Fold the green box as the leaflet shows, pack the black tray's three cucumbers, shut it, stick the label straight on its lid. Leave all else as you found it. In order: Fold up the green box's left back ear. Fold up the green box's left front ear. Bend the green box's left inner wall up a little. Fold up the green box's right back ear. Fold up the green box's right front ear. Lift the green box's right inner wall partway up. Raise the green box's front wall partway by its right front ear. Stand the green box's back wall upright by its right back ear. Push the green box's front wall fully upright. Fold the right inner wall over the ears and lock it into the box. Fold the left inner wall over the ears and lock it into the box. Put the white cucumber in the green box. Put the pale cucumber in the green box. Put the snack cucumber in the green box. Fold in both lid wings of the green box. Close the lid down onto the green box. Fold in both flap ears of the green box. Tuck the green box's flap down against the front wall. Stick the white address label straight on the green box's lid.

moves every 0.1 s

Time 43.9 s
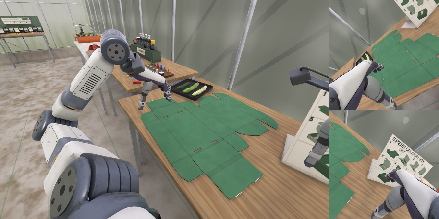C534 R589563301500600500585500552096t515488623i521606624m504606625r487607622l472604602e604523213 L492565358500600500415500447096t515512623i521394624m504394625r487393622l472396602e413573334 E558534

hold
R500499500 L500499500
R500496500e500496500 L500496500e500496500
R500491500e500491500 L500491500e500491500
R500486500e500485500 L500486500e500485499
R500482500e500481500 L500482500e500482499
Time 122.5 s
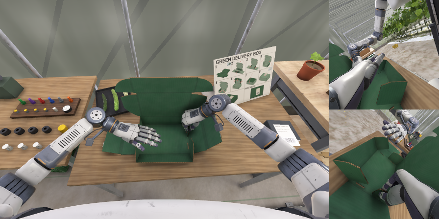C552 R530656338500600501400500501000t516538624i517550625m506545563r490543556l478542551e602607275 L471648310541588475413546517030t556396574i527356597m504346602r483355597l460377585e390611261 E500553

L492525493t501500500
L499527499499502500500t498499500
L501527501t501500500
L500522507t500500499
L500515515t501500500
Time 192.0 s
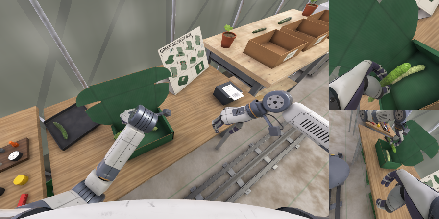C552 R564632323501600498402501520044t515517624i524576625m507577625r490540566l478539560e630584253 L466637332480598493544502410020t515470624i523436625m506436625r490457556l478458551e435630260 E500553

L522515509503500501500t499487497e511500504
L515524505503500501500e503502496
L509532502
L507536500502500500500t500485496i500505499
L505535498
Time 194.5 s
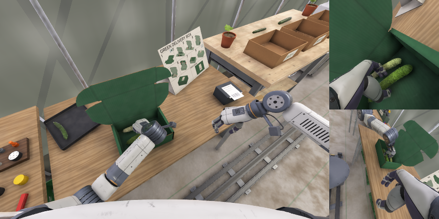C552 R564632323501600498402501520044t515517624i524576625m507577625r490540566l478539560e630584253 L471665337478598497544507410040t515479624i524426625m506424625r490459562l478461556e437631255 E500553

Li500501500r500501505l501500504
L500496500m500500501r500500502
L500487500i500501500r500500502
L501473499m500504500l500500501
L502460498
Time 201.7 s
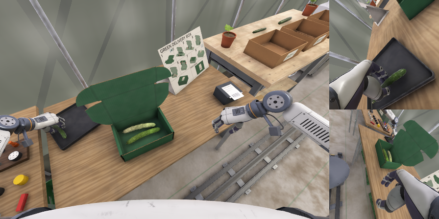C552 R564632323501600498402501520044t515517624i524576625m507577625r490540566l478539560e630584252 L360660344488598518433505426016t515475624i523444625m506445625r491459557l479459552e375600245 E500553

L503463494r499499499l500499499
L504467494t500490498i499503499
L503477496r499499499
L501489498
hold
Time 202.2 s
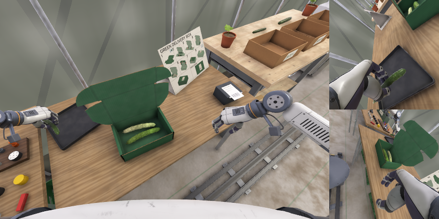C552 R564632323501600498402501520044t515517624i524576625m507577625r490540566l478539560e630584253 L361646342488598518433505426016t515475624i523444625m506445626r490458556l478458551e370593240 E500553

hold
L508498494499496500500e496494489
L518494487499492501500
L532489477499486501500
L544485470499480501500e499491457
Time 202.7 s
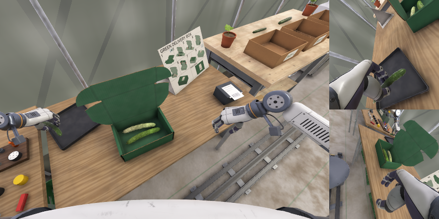C552 R564632323501600498402501520044t515517624i524576625m507577625r490540566l478539560e630584252 L368644337485598515442504419016t515475624i523444625m506445626r490458556l478458551e368590231 E500553

L553484466498477501500t500488497i499504498r500499500e507502458
L557483466498475500500t501486497i499505498m499507496e517516466
L555486470498475500500e522526477
L552488475498475500500t501484496i499506498m499509496e525531489
L548492481498477500500e525533502
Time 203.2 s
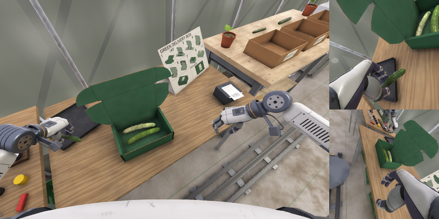C552 R564632323501600498402501520044t515517624i524576625m507577625r490540566l478539560e630584253 L394637320480598504480500402016t515475624i523444625m506445625r490457556l478458551e376598216 E500553

L545495487498479500500
L543497490498480500500
L543497492499480500500
L544498495499481500500
L543498498498483500500
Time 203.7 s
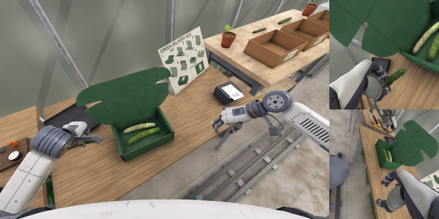C552 R564632323501600498402501520044t515517624i524576625m507577625r490540566l478539560e630584253 L417635314480598495516498401015t515475624i523444625m506446626r490457556l478458551e391616225 E500553

L542498502498486500500
L542499507498488500500
L544500513499491500500
L546501518499493500500t500484496
L549502522499494500500
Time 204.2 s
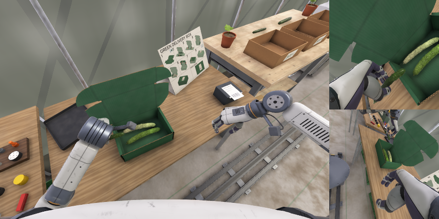C552 R564632323501600498402501520044t515517624i524576625m507577625r490540566l478539560e630584253 L440635318482598489536496407015t515475624i523444625m506446626r490457556l478458551e412627245 E500553

L553502525499495499500
L553503525499496499500e556506531
L550504524499496499500e556503524
L542505519499497499500t500486497i500505499m500508497e545500518
L533507514t500485496m500508496
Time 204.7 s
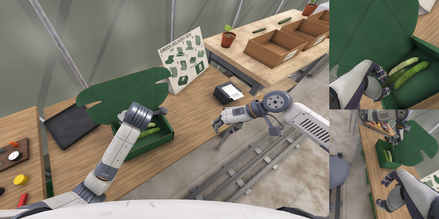C552 R564632323501600498402501520044t515517624i524576625m507577625r490540566l478539560e630584253 L465636330484598486543494410015t514475624i523444625m506445626r490457556l478458551e438630260 E500553

L524515508498499499500t500484496i499506498m500509496
L517523503498500499500t499489498i499504499m500507497
L512532499498500498500
L509536496498500498500
L507535493t501488497
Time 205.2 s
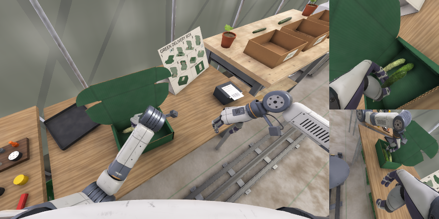C552 R564632323501600498402501520044t515517624i524576625m507577625r490540566l478539560e630584253 L474649331486597482544490411016t513475625i523444625m507445626r490457556l478458551e444631257 E500553

L505530491
L504526490
L504524492
L502521495
L501517498e496501497
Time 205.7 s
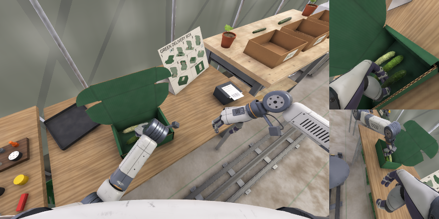C552 R564632323501600498402501520044t515517624i524576625m507577625r490540566l478539560e630584253 L477663327486597482544489411016t514475624i523444625m507445626r490457556l478458551e444632250 E500553

L500510500
hold
hold
hold
Lt501493499i500502499m499504498
Lt500499500i500501500m500501500
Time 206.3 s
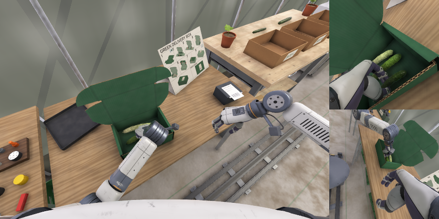C552 R564632323501600498402501520044t515517624i524576625m507577625r490540566l478539560e630584253 L477665327486597482544490411016t514475624i523445625m507445626r490457556l478458551e442632250 E500553

Lt500502500i500498500m500498500
Lt500503500i500496500m500496500
Lt500507500i501484501m500485500r500501502l500501501
Lt501506500i501483500m500481499
Li500484499m499483498r500502506l501502505
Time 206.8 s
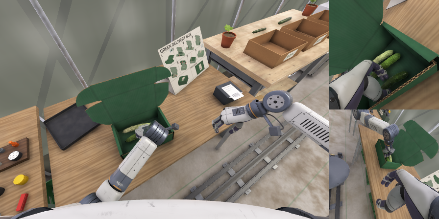C552 R564632323501600498402501520044t515517624i524576625m507577625r490540566l478539560e630584253 L477665327486597482544490411033t514481625i524435625m507432626r490458558l478459552e443632250 E500553

Lt501503499i500487499m499490498r500501504l501501504
Lt501502499i500491500m500497499
Lt501495500i500498502m500502501r500500505l500500504
L500496500i500501502
L499487502t500495500i501502501m500503501
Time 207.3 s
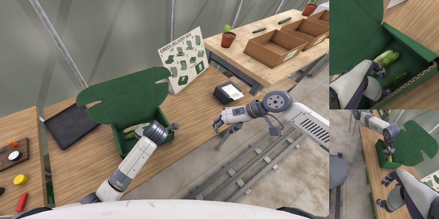C552 R564632323501600498402501520044t515517624i524576625m507577625r490540566l478539560e630584253 L477665327486597482544489411039t515479624i523426625m506425625r490459565l478461559e443632250 E500553

L497474507t499500500i500501500
L494460513t500495499i500503499m500503499r500500499
L491455513t500499500i500502500m500503500r500501500
L487458509501500501500t500497500m500502500
L483467503502500502500t500501501
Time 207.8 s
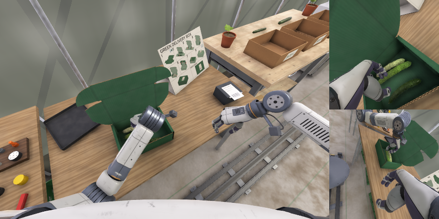C552 R564632323501600498402501520044t515517624i524576625m507577625r490540566l478539560e630584253 L473646332486597482544490411032t515476624i524430625m506429625r490460566l478460559e444631258 E500553

L480474498503500502500
L478482492503501499500e480500496
L476488487504504494500
L473492483505508487500
L470494479507512478500e453502452
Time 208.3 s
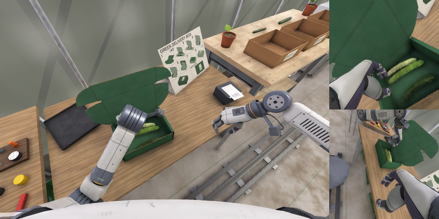C552 R564632323501600498402501520044t515517624i524576625m507577625r490540566l478539560e630584252 L462637328493599490538493408032t515476625i524430625m506429625r490460566l478460559e433631253 E500553

L470495476509515472500e441494441
L471496475508517469500
L473497477506518468500
L475498480504517468500
L477499482502515469500
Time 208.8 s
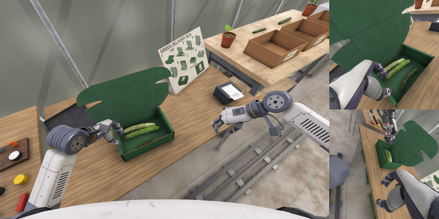C552 R564632323501600498402501520044t515517624i524576625m507577625r490540566l478539560e630584253 L449635317542590495505492400032t515476625i524430625m506429625r490460566l478460559e407625223 E500553

L482499487500512475500
L489499492500508483500
L495500496500504491500
hold
hold
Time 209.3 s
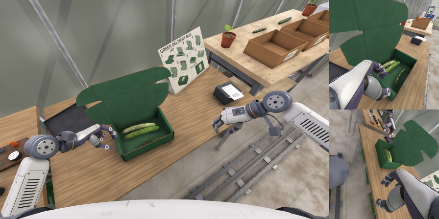C552 R564632323501600498402501520044t515517624i524576625m507577625r490540566l478539560e630584253 L444634312564576489490493401032t515476625i524430625m506429625r490460566l478460559e401620215 E500553

hold
hold
R500497500 L500497500
R500490500e500491500 L501490500e502492502
R500483500e500482500 L501483500e502483501
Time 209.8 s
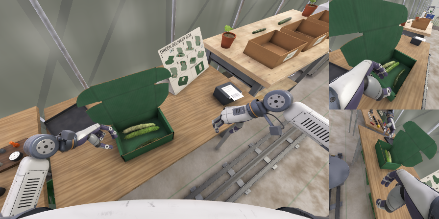C552 R564631323501600498402501520044t515517624i524576625m507577625r490540566l478539560e630585253 L444634312564576489490493401032t515476625i524430625m506429625r490460566l478460559e401621215 E500553

R500481500e500479500 L500481500e502479500
R500485500e500483500 L500485500e501483500
R500492500 L500492500e500491500
Le500497500
R500500500 L500500500
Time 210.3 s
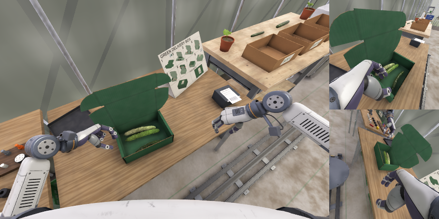C552 R564632323501600498402501520044t515517624i524576625m507577625r490540566l478539560e630584253 L444635312564576489490493401032t515476625i524430625m506429625r490460566l478460559e402620215 E500553

hold
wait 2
B501499503
B503496513
B506490528
B509485542
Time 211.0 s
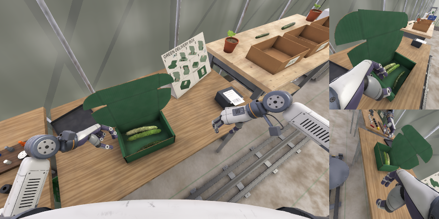C552 R564632323501600498402501520044t515517624i524576625m507577625r490540566l478539560e631584253 L445634312564576489490493401032t515476625i524430625m506429625r490460566l478460559e402620216 E500553

B511480555
B512477564
B512474569
B511473569
B510473568
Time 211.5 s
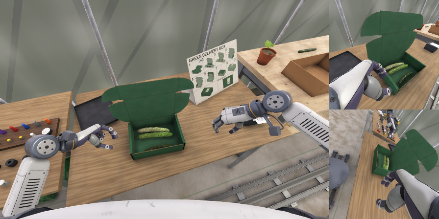C552 R564632323501600498402501520044t515517624i524576625m507577625r490540566l478539560e630584253 L444634312564576489490493401032t515476625i524430625m506429625r490460566l478460559e402620215 E500553

B507475562
B504479553
B502485541
B502490527
B501496511
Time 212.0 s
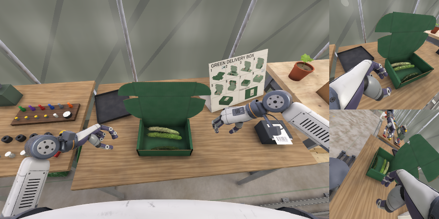C552 R564632323501600498402501520044t515517624i524576625m507577625r490540566l478539560e630584253 L444634312564576489491493401032t515476625i524430625m506429625r490460566l478460559e401620215 E500553

hold
hold
hold
hold
hold
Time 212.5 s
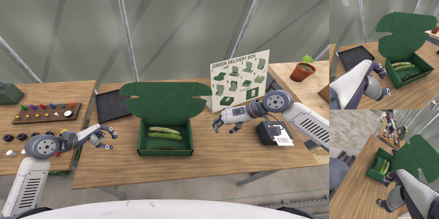C552 R564632323501600498402501520044t515517624i524576625m507577625r490540566l478539560e630584253 L444634312564576489490493401032t515476625i524430625m506429625r490460566l478460559e402620215 E500553

hold
Lt512495500i501490501m500497501r500500501
Lt538477493i502467498m500483503r500500515l501502504
Lt550457478i503443484m500449499r497480544l497494528
Lt537443462i501446477m499436487r493431549l488462544
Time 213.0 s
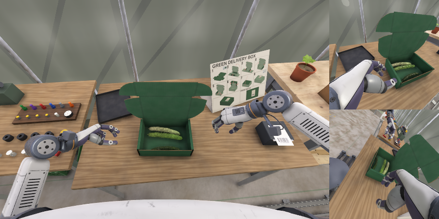C552 R564632323501600498402501520044t515517624i524576625m507577625r490540566l478539560e630584253 L444634312564576489490493401040t553456618i526395623m506407629r490459587l482461569e402620215 E500553

Lt503441456i500466478m498447480r493400515l477427526
Li500484486m498468479r496423489l483429499
Lt488481485i500493492l497455481
Lt494494495i501495495m500493492r500490491l500484488
Lt497498499r500494494l501493494
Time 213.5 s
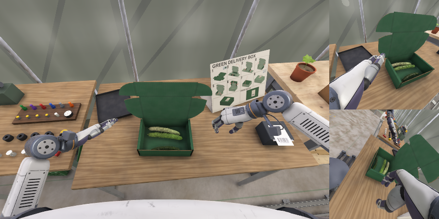C552 R564632323501600498402501520044t515517624i524576625m507577625r490540566l478539560e630584253 L444634312564576489490493401029t558397574i527358598m504348604r483360602l460380588e402620215 E500553

Rt513506501i501510500m500503501r500500501 Lt498499501i500499499r500495495
Rt539525494i502528497m500515502r500500515l501499503 Lm500499499
Rt551546479i502550485m499551496r498519544l497506527 Ll500499499
Rt538562462i502551476m498566481r493569549l489538544
Rt502564455i501536476m498553475r493600515l478574525 Ll500499499
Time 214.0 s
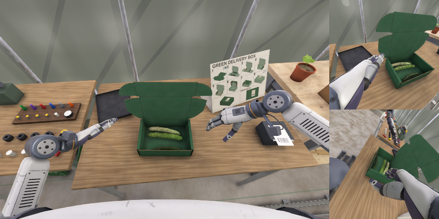C552 R564632323501600498402501520050t570561605i526626612m506626622r487562614l475547590e630584253 L444634312564576489490493401030t556396575i527357597m504347602r483355598l460376585e402620215 E500553

Rt486543468i500516487r496577489l484574497 Ll500499499
Rt485518488i500507493m499510491r499533482l496542485
Rt492504499r500510491l501511492
Rr499507493l501506494
Ri500499500m500500499e496509498
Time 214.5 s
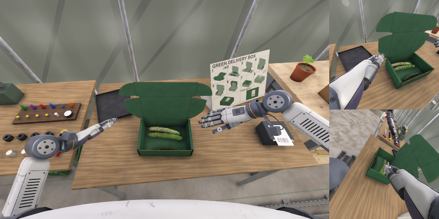C552 R564632323501600498402501520030t556603575i526642599m504654602r482643600l460619589e630584253 L444634312564576489490493401030t556396575i527357597m504347602r483355597l460376584e402620215 E500553

Rm500501498e491519496
Rt500501500i500499500m500500499r500501499e488525495
Rt500501499i501504495e486527495
Rm500499501e484527496
Rt501500499e487519497
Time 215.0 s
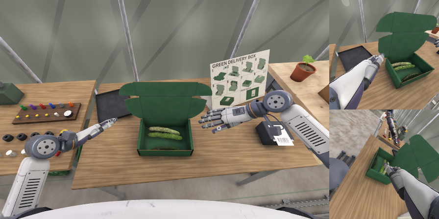C552 R564632323500600498402501520028t556604575i527640601m504654601r482645597l460623585e624595250 L444634312564576489490493401030t556396575i527357597m504347602r483355597l460376584e402620215 E500553

hold
Rt499500500i500499500
Rt499500500i500503496
hold
hold
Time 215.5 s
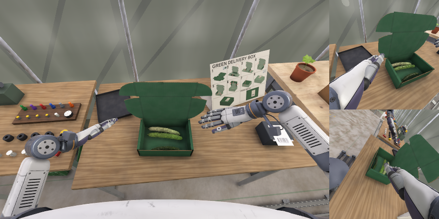C552 R564632323501600498402501520028t555604574i526641601m504653602r482645597l460623585e623598250 L444635312564576489490493401030t556396575i527357597m504347602r483355597l460376584e402620215 E500553

R501499498497502500500 L499495502498498494500
R502498496494506500500 L497489505495496487500
R504496494489511501500i500499500 L495481510493492478500
R505494491484515502500i500503496 L495476513491489472500
R506493489480520504500 L495473517491486468500
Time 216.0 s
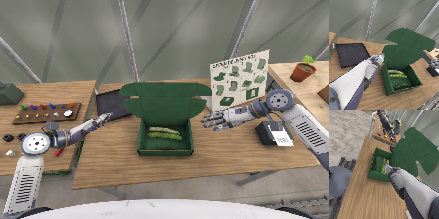C552 R565630319497598480407504536028t556604574i526640602m504653602r482645597l460623585e624597250 L444625317586550491499484401030t556396575i527357597m504347602r483355597l460376584e404622218 E500553

R506492488476525506500 L495474520492484468500
R505491488474529510500 L497479521494484474500
R504490490473532513500i500499500 L502486522496486481500
R501490492473534517500i501503497 L514493528499488490500e524512515
R499490495475535519500 L526498533500490497500e525513521
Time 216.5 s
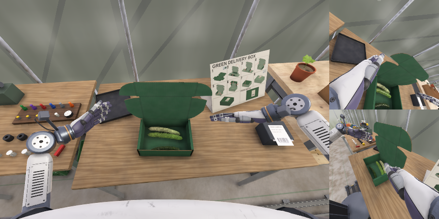C552 R565624313456575452437512577028t556604574i526641601m504653602r482645597l460623585e626594242 L447616330598517512516474405030t556396575i527357597m504347602r483355597l460376584e415628222 E500553

R497490499477536522500 L531499533500492500500
R496490502480537524500i500500499 L528499528500494500500
R495491506484536524500i500500499 L517500516
R494492509488535523500i500500499
R493493512492532521500i500503496 L500500500
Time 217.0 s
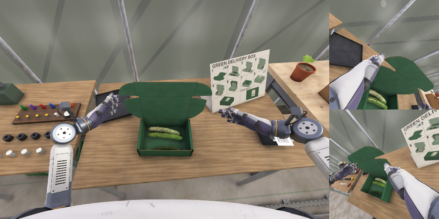C552 R561618317408534480487522597028t556604574i527640602m504653602r482645597l460623585e622599223 L456616340597517518522474406030t556396575i527357597m504347602r483355597l460376584e423631230 E500553

R492495515495529518500
R492497518497524513500
R491498519498519509500
R482499526500514504500e491511509
R473499532500511501500e494512524
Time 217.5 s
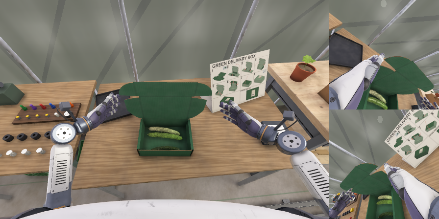C552 R555616329402517514518526595028t556604574i526640601m504653602r482645597l460623585e614607217 L456616340597517518522474406030t556396575i527357597m504347602r483355597l460376584e423631230 E500553

R469499533500508500500e495512531
R472500529500506500500 L500501501
R483500517
R493500506
hold
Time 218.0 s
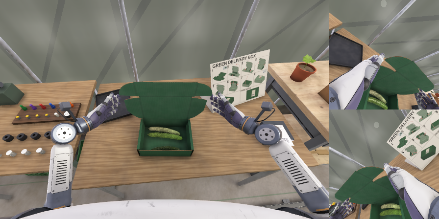C552 R545616339403517520524526594028t556604574i526640601m504653602r482645597l460623585e611612227 L456616340597517518522474406030t556396575i527357597m504347602r483355597l460376584e423631230 E500553

hold
hold
hold
hold
hold
hold
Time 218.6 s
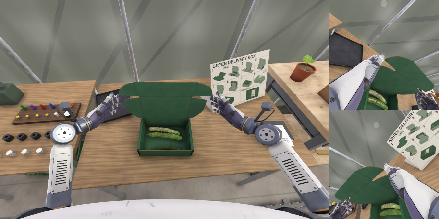C552 R545616339404517520524526594028t556604574i526640601m504653602r482645597l460623585e611612227 L456616340597517518522474406030t556396575i527357597m504347602r483355597l460376584e423631230 E500553

R493500498 L507500499e496499497
R486499498 L514500498e492497494
R481499498 L518500498e497499495
R481500499 L518500498e505501498
R484500496 L516500496
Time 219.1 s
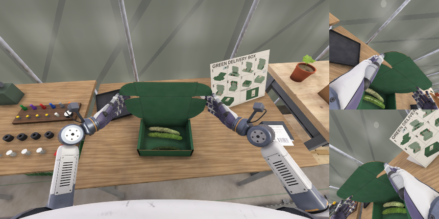C552 R538616338403517520524526594028t556604574i526641601m504653602r482645597l460623585e608615228 L463616339597517518522474406030t556396575i527357597m504347602r483355597l460376584e422631229 E500553

R489500493 L513500493
R491500488 L510500488e497498487
R491500484 L509500484500500500500e488495483
R490500481r501497503 L509500480e490495480
R489500479m500499501 L510500479
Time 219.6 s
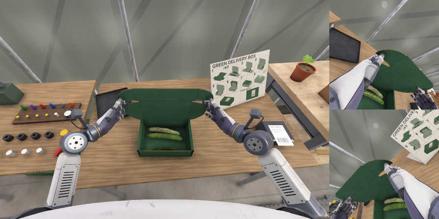C552 R534616331404518521526525593029t556604574i526641601m504654600r482648593l460623585e605617223 L467616332596518520524474406031t556396575i527357597m504345600r482352593l460376584e421630222 E500553

R488500479 L514500479r500503504
R484500480i500499500m501499502r501494507 L518500480m500502503r501505507
R481500482500497501500i500503496r502494508 L520500482500503499500m501503504r501506508
R480501484500496501500m500498503r502494508 L520500485500504499500m500503504
R481501486500494501500i500504494m500499501r501496505 L519500487500506499500
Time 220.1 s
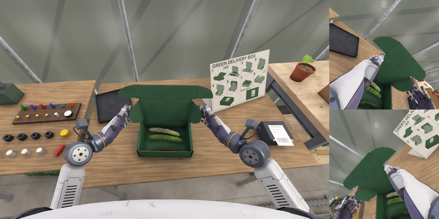C552 R527616322404517520524525594029t556604574i527642600m505653602r483643600l460623585e600618215 L475616323597518518522474406030t556396575i527357597m504347603r482355597l460376584e425629213 E500553

R483501488499491501500i500503495r500498502 L516501489500509499500m500500499
R486500490499487501500i500503495 L512501491500513499500m500499499
R492500493500485500500i500502496 L507500494499515499500r501502502
R503501496i500501497r500502498 L497500496m500502502r500500499
R513500497500498501500i500498501m500498502r499503497 L487500497500502500500i500502502m500503503r500498498
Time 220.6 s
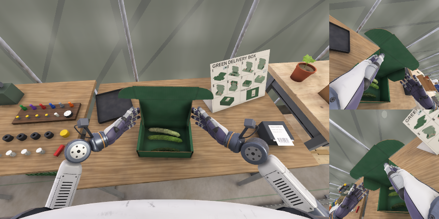C552 R524616317402517504508525596030t556604574i527644597m505654601r483643600l460623585e609612220 L477616318598517502507474404031t556396575i527356596m505345600r483357600l460376584e417627215 E500553

R522500496499504501500i500501497m500498502 L478500496500496500500i500502502m500503503r500498497
R529499496500506500500i500502495 L471499496500494500500i500501502
R535500500500507500500i501503493 L464500500500492500500i501501502e494493485
R538500504500508500500i501501498m500501500 L460501504500492500500i501500500m500499500e495493488
R536500506500508500500i500499502 L464500506500492499500i500500499e494495492
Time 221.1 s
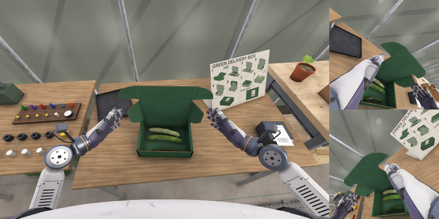C552 R541616318403517516520526595031t556604574i527645594m505654602r482645598l460623585e616603212 L460616319597517514518474405030t556396575i527357598m504346602r483356597l460376584e414624209 E500553

R529500505500506500500i500499503 L471500505500494500500e494496495
R518500503500504500500 L482500503m500499499
Ri500499501 L493500501500499500500m500499498
hold
hold
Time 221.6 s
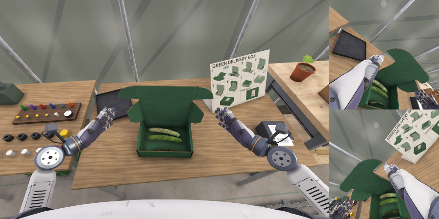C552 R547616319404517521525526593030t556604574i527643597m505654602r482645598l460623585e618600209 L454616320597517518522474406029t556396575i527357597m504348604r483356597l460376584e412623208 E500553

Lm500499498
Lm500498497
hold
Lm500497497
hold
Lm500497496
hold
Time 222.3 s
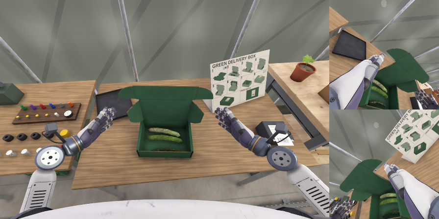C552 R547616319404517521524526593030t556604574i527643597m505654602r482645598l460623585e618600209 L454616320597517518522474406030t556396575i527357597m504346602r483356597l460376584e412623208 E500553

Lm500500499
Lm500501501
Lt503502501i500501502l500500499
Lt518518511i499507509m500507507r500508508l500501500
Lt521546529i498522520m501519516r502546523l502521516
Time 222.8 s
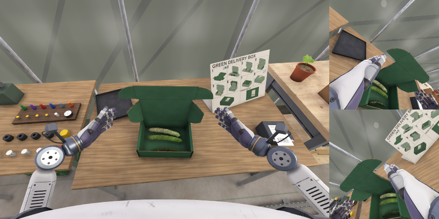C552 R547616319404517521524526593030t556604574i527643597m505654602r482645598l460623585e618600210 L454616320597517518522474406035t567406581i526361603m504351606r483362603l460378587e412623208 E500553

Lt500574543i498530522m502533519r505589505l511561515
Lt458588539i498528517m502533514r507588465l518579484
Lt445570521m501526508r505553450l513557460
Lt459540504i499507503m500514503l511519464
Lt480516498r500502490l505502486
